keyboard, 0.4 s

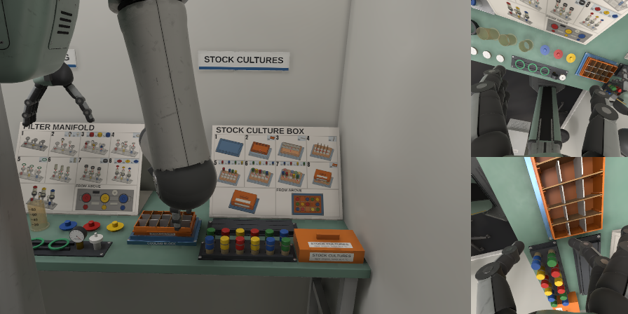R -132 439 827, 0 100 0, 20 0 98, 70, tips 0 -50 145, 23 102 129, 0 38 147, -23 103 129. L -463 195 901, 0 100 0, 98 0 19, 126, tips 0 76 145, 23 -74 147, 0 -74 147, -23 -74 147. Base. Camera 529, 0 32 95, 100 -1 0

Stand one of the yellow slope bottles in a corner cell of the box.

R> d19 s9 e27 x28 thumb 0 9 0 middle 0 -10 0
